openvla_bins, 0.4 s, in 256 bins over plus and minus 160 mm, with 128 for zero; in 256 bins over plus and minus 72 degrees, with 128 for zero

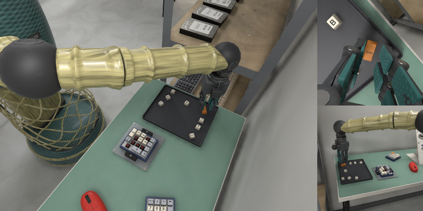R 188 -9 759, -3 58 81, 100 3 2, 24. Camera 658, 3 -58 -81

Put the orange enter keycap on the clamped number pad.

128 135 137 127 129 128 55
